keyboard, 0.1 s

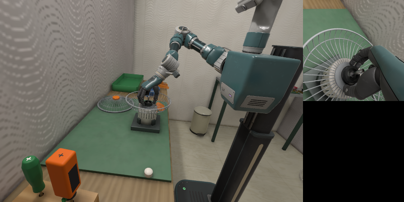R 11 315 674, 0 100 1, -93 0 -38, 47, tips 15 16 125, 24 78 126, 6 78 125, -10 40 66, -21 39 60. Base. Camera 464, 3 42 91, 100 -8 0

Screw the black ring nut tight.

> q6
